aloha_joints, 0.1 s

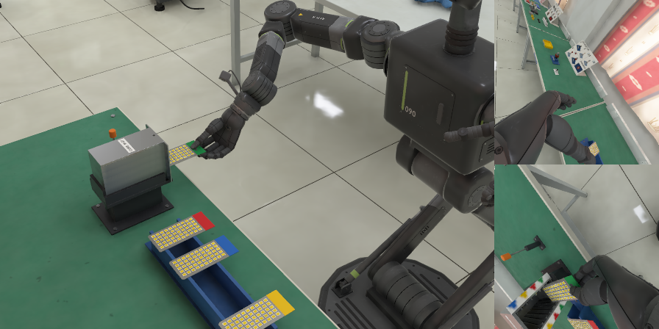R joints 75 75 -86 124 -149 52 48, 532 -319 109, 97 23 -8, -1 -27 -96, 0, tips 16 43 124, 22 55 125, 4 51 125, -13 48 121, -28 50 109. L joints 30 106 29 144 -96 92 -17, 353 326 413, 87 -31 -39, -21 -94 28, 96, tips 15 12 123, 21 -106 124, 4 -106 125, -13 -107 122, -28 -104 102. Torso joints 234. Base. Camera 1014 759 963, -40 -68 -61, -86 51 0
[0.519, 1.856, 0.513, 2.505, -1.681, 1.600, -0.301, 1.00, 0.015, 0.012, 0.123, 0.021, -0.106, 0.124, 0.004, -0.106, 0.125, -0.013, -0.107, 0.122, -0.028, -0.104, 0.102, 1.312, 1.315, -1.492, 2.161, -2.594, 0.904, 0.838, 0.00, 0.016, 0.043, 0.124, 0.022, 0.055, 0.125, 0.004, 0.051, 0.125, -0.013, 0.048, 0.121, -0.028, 0.050, 0.109, 0.234, 0.000, 0.000, 0.000]

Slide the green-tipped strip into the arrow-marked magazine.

[0.519, 1.856, 0.513, 2.505, -1.681, 1.600, -0.301, 1.00, 0.015, 0.012, 0.123, 0.021, -0.106, 0.124, 0.004, -0.106, 0.125, -0.013, -0.107, 0.122, -0.028, -0.104, 0.102, 1.327, 1.240, -1.477, 2.059, -2.553, 0.895, 0.793, 0.00, 0.011, 0.072, 0.109, 0.019, 0.035, 0.115, 0.005, 0.042, 0.120, -0.012, 0.045, 0.120, -0.028, 0.050, 0.109, 0.234, 0.000, 0.000, 0.000]
